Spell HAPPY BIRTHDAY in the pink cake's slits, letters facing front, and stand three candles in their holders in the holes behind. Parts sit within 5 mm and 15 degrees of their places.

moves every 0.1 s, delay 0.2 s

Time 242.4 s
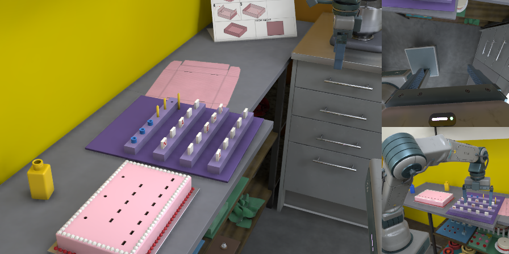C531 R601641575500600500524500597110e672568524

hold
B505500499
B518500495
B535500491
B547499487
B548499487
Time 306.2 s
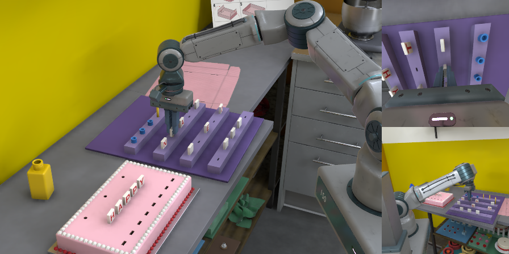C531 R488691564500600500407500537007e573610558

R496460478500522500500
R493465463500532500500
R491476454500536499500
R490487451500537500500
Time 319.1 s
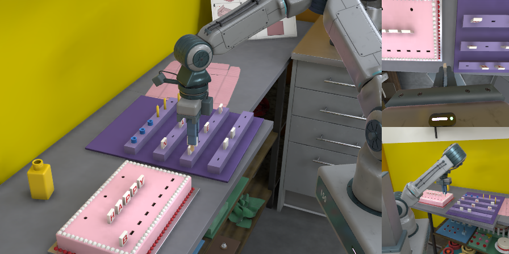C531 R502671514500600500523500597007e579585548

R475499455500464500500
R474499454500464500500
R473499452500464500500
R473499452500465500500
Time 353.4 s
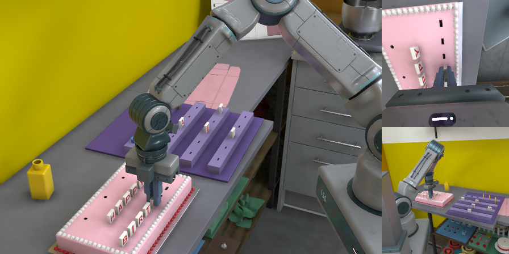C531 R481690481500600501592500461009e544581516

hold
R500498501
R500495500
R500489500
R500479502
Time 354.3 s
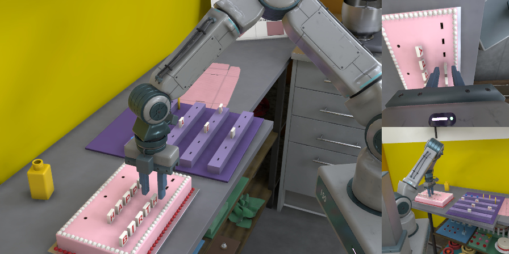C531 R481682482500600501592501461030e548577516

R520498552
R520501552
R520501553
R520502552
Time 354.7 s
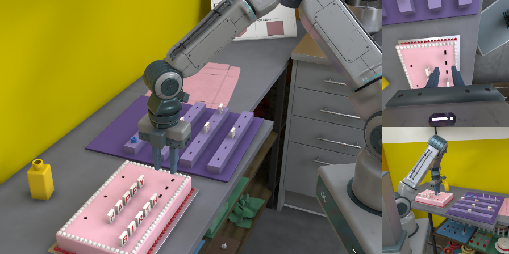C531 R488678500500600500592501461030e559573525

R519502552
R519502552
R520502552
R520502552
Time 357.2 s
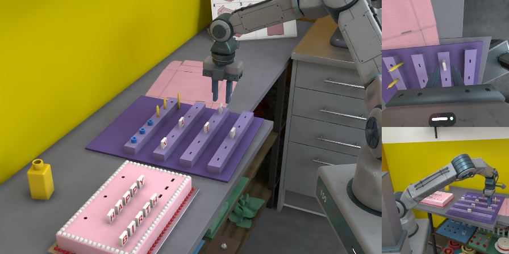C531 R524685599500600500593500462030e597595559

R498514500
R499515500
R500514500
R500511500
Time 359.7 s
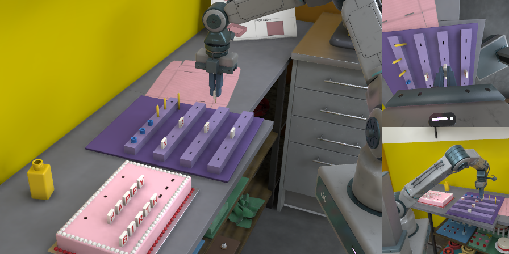C531 R518672583500600500593500462007e596585553

R479498444
R479498445
R480498445
R480498445
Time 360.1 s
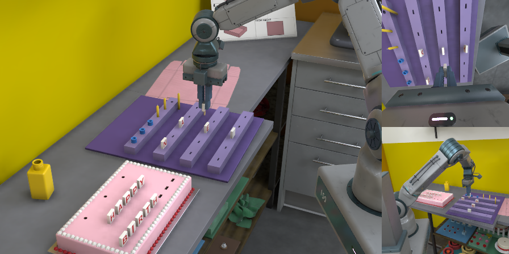C531 R510671560500600500593500462007e590578546

R480499444
R479498444500501500500
R479498445
R479498445
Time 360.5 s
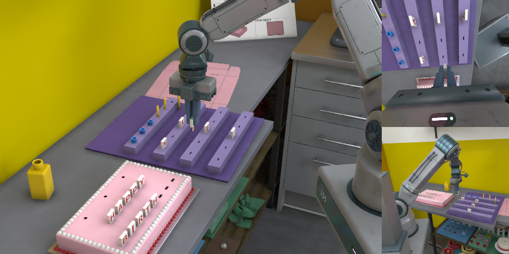C531 R502671537500600500593500462007e582574540

R480499445
R480499445
R480499445
R480499448
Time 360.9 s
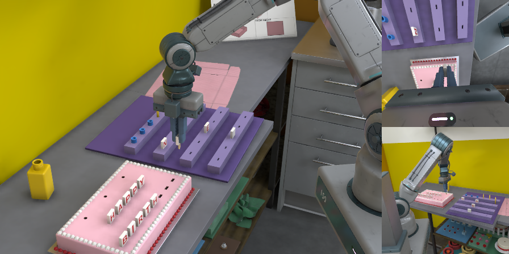C531 R493670514500600500592500461007e572572532

R483501455
R487503466
R492505477
R495506486
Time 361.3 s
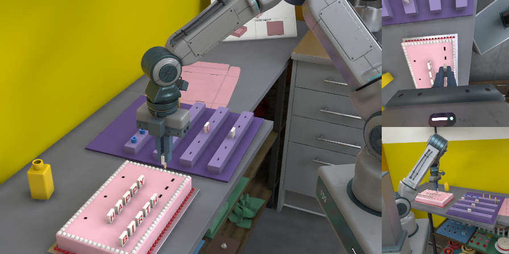C531 R486670494500600500592500461007e561572524

R498505494
hold
hold
R500500500
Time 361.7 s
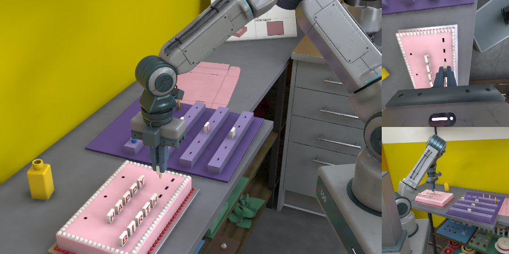C531 R484672489500600500592500461007e556574521

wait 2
R499510498
R498520496
R498526496
R499524499
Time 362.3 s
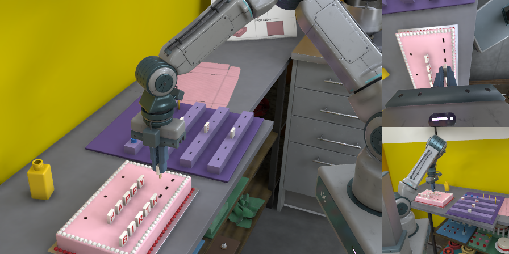C531 R484673489500600500592500461007e555574522

R501520500
R501516500
R500514499
R500514500
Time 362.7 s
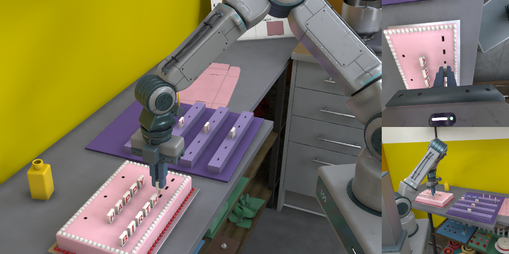C531 R483683488500600500592500461007e551579522

R500514500
R500513499
R500507499
hold
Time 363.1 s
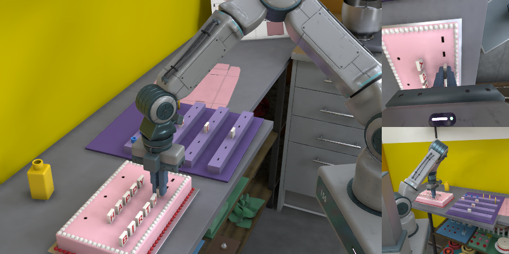C531 R483689488500600500592500461007e549581522

hold
R500503499
R500502499500500500523
R500502499
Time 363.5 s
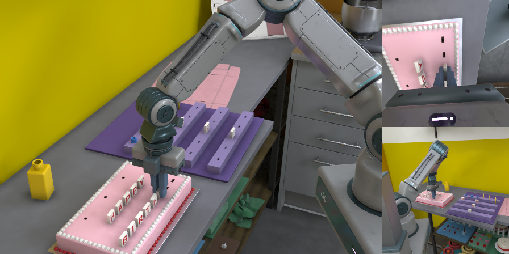C531 R484690488500600500592500461007e548582522

hold
hold
hold
R500495500
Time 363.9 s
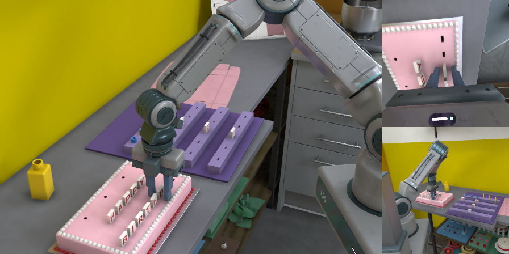C531 R484690488500600500592500461030e548582522

R500489500
R500479502
R501473507
R503475524
R505484542
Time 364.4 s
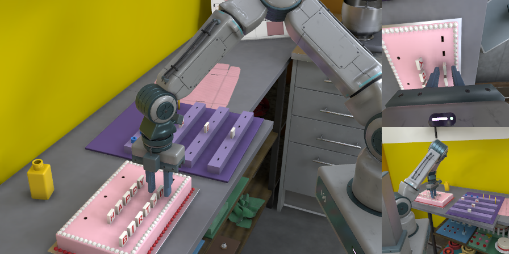C531 R484686488500600500592500461030e550580522

R506493554
R507498555
R507501554
R507502554
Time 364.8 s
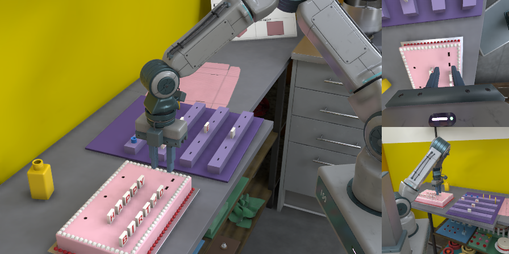C531 R485679503500600500592500461030e558577528

R506503555
R506503555
R506503555500499500500
R507502555
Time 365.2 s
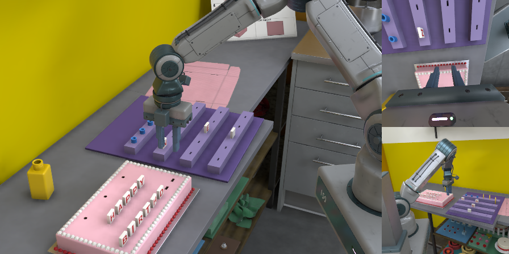C531 R488679525500600500592500461030e565580537

R507502555
R507503554
R507503554
R507503553
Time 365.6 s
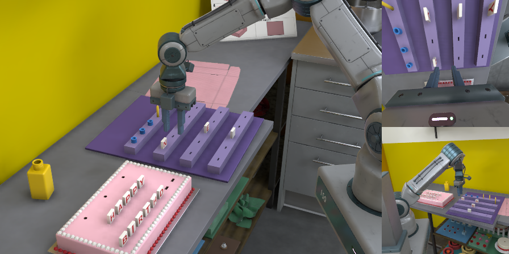C531 R490680548500600500593500462030e571586545

R505504547
R505506539
R503507528
R502507518
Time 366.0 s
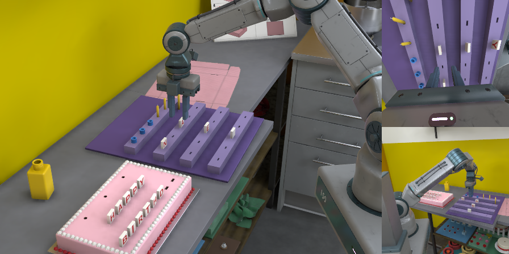C531 R493681569500600500593500462030e574593551

R501505509
R500503503
hold
R500501500
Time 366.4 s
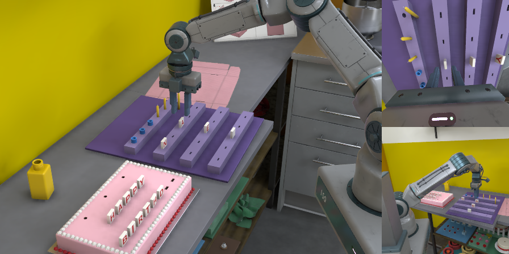C531 R494684578500600500593500462030e574597553

hold
hold
R500504499
R501509499
R501514499
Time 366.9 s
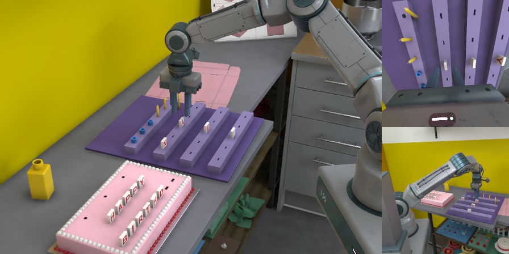C531 R494684578500600500593500462030e573597553

R500516500
R500514500
R500512500
R500507500
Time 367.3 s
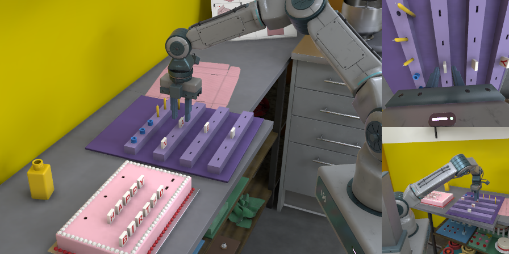C531 R494689578500600500593500462030e573600554

R500504500
hold
hold
hold
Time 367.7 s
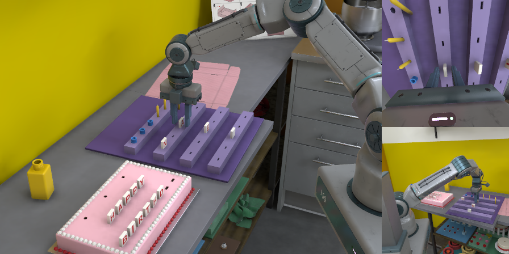C531 R494693578500600500593500462030e572601555

R500499500500500500477
hold
hold
R500500500500500500497
R500497500
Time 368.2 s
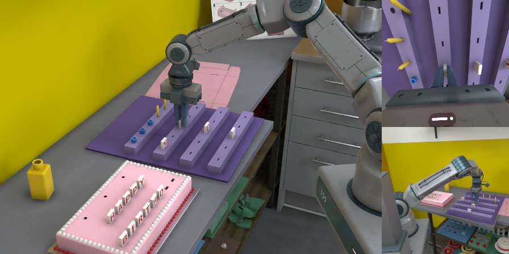C531 R494693578500600500593500462007e573601555

R500493500
R500483499
R500472498
R499463490
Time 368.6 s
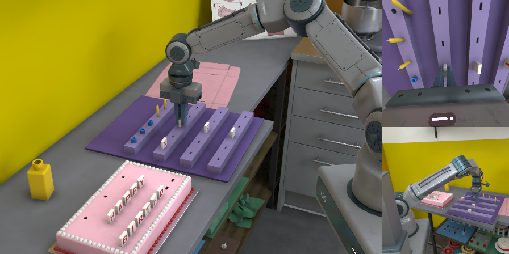C531 R494692578500600500593500462007e573601554

R497459476
R496465460
R496476449
R495487443
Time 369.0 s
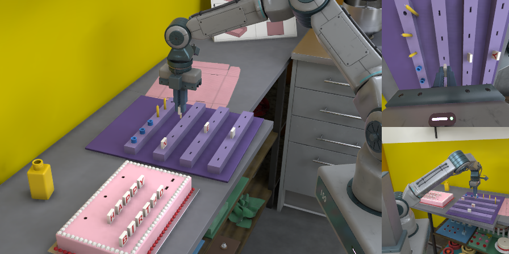C531 R493678574500600500593500462007e575593551

R494494441
R494497440
R495498441500501500500
R495497440
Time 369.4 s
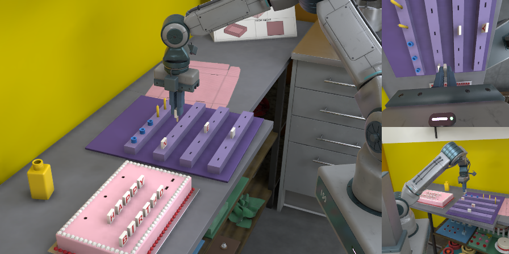C531 R492671551500600500593500462007e574582544

R495497440
R495497441
R495498441
R495499445
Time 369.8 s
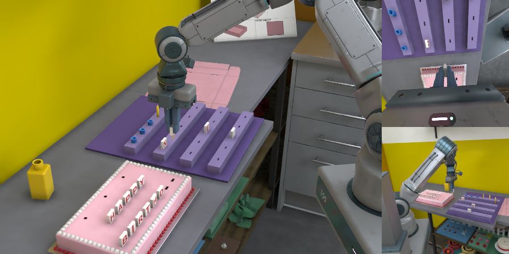C531 R490670527500600501592501461007e570576536

R495501452
R496503463
R498505474
R499505485
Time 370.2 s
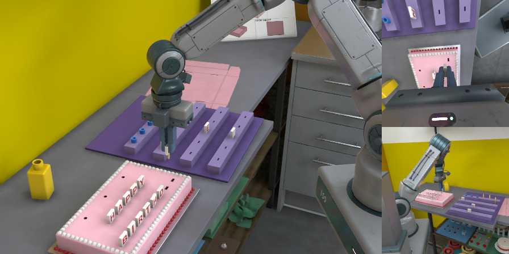C531 R488670504500600501592500461007e564573527

R499504494499501500500
R499502499
R500501500
hold
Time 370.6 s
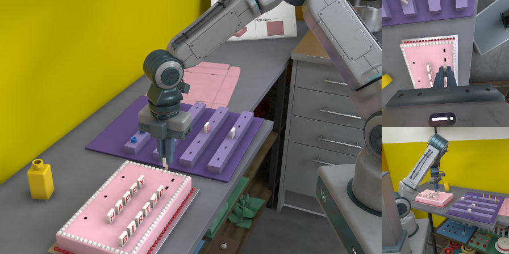C531 R487672497500600500592500461007e560573525

hold
hold
R500510499
R499520497
R499526497
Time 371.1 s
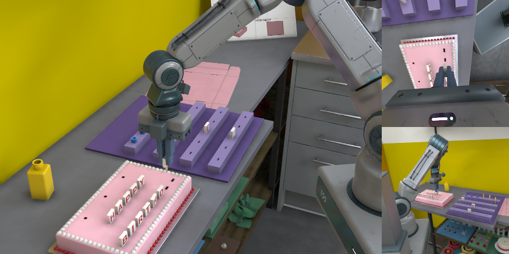C531 R487672497500600500592500460007e560573525

R499524498500499500500
R501520500
R500516500
R500514500
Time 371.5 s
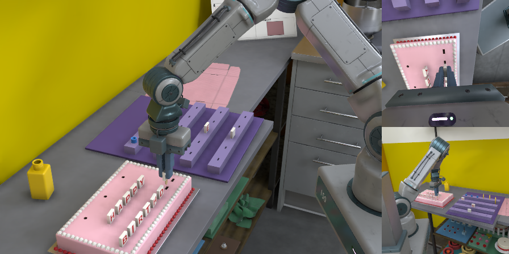C531 R487682496500600500592500461007e556577526

R501514500
R501515499500500500504
R500513499
R500507499
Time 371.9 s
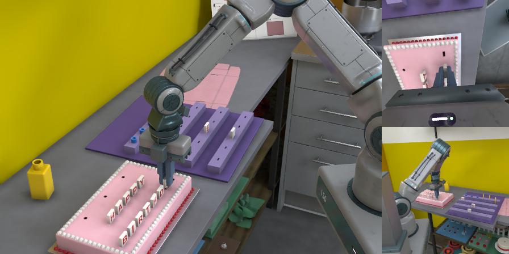C531 R487688496500600500592500461007e554580526

hold
hold
hold
hold
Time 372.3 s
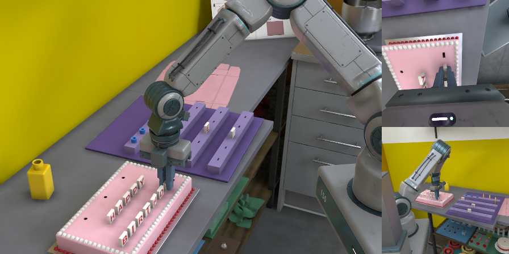C531 R487690496500600500592500461007e553581527

hold
R500502499500500500523
hold
hold
hold
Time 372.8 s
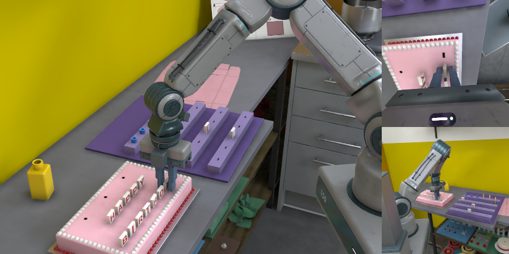C531 R487690496500600500592500461030e553581526

R500496500
R500492500
R500484501
R501475502
R508473513
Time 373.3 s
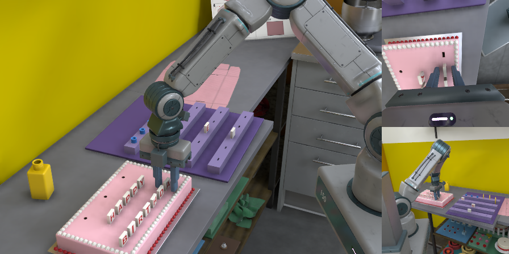C531 R487689496500600500592500461030e553580526

R519480529
R528489542
R531496546
R531500546
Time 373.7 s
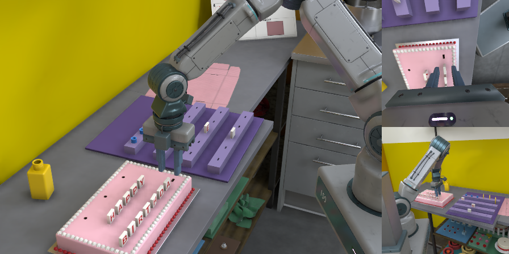C531 R489680499500600501592501461030e561575528

R531502546
R531503546
R531503546500499500500
R530503546
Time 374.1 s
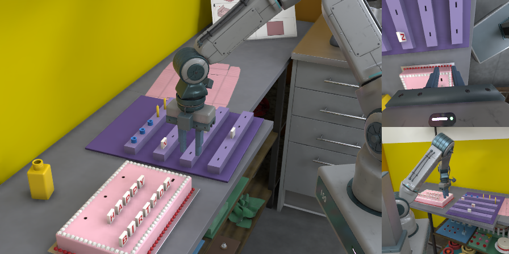C531 R503679521500600500592500461030e575572535

R530502546
R531502546
R531503546
R529504543
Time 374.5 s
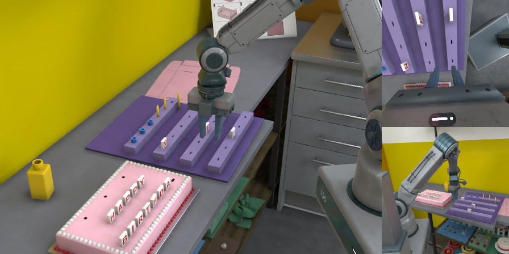C531 R515680540500600500593501462030e589572540

R524505537
R519506528
R513507520
R508507512
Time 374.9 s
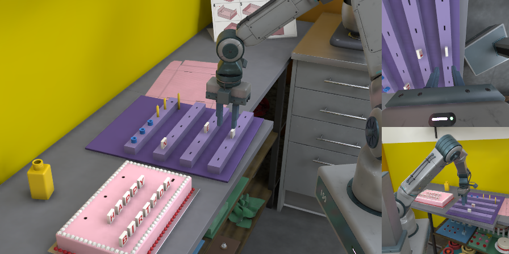C531 R527682557499600500592501462030e600574545

R503505505
hold
hold
hold
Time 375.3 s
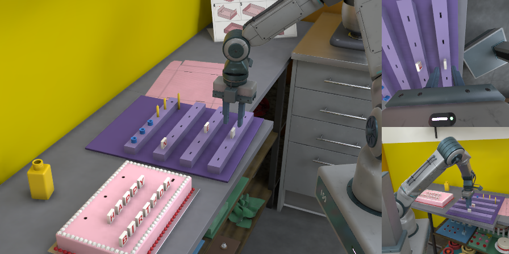C531 R531684563500600500592500462030e602576547

R500505500
R500510501500499500500
R500514501
R500516500
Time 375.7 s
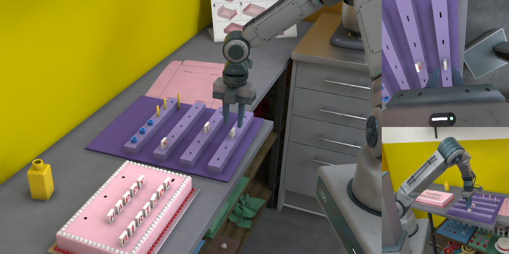C531 R531686563500600500592500462030e602576547

R500515499
R500512499
R500507500
R500503500
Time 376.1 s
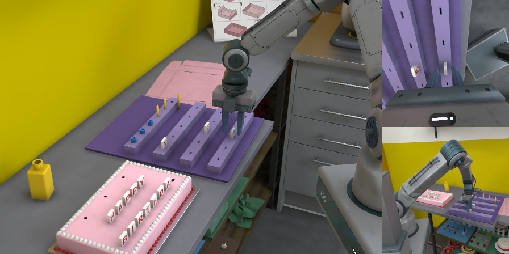C531 R531692563500600500593500463030e600580549

hold
hold
R500500500500500500477
hold
hold
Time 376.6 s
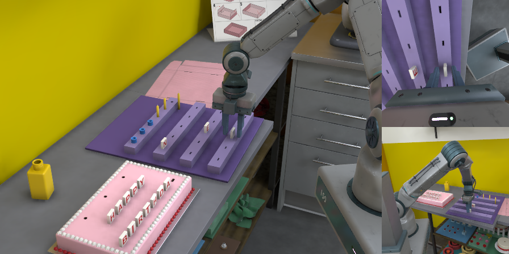C531 R531693563500600500593500463030e599581550

R500500500500500500497
hold
hold
R500499500
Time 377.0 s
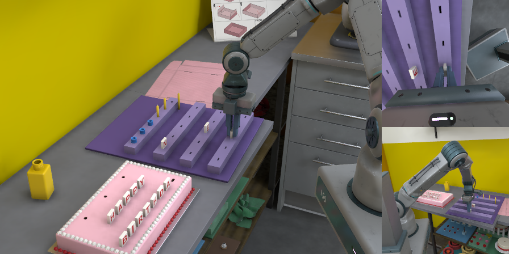C531 R531693563500600500593500463007e599581550

R500495500
R500489500
R500479499
R499470498500497500500
R495466493500484500500
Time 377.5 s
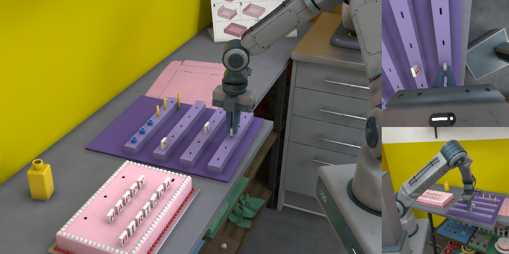C531 R531690563500600500593500463007e600580549

R491467487500471500500
R487474482499464500500
R485481478499463500500
R483488477500463500500
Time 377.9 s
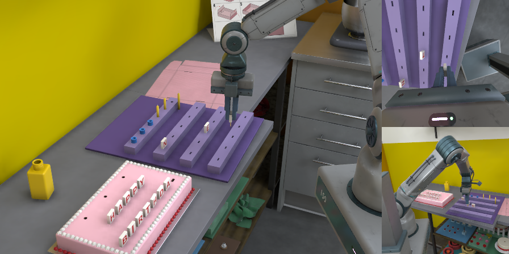C531 R528677560499600501599501489007e604575546

R483492476500463500500
R483495476500463500500
R484497477500464500500
R484498478500464500500
